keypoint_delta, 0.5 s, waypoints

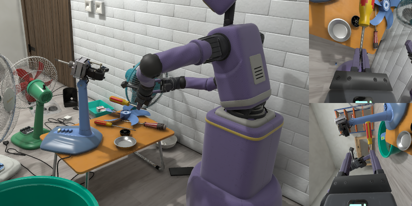R 8 533 1474, -89 0 -46, 0 100 0, 46. L -50 574 1314, -21 84 51, 49 -36 79, 5. Camera 1053, 1 39 92, 100 -3 0

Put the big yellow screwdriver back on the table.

R506501504500498499500498499 L494536471454499480471497483
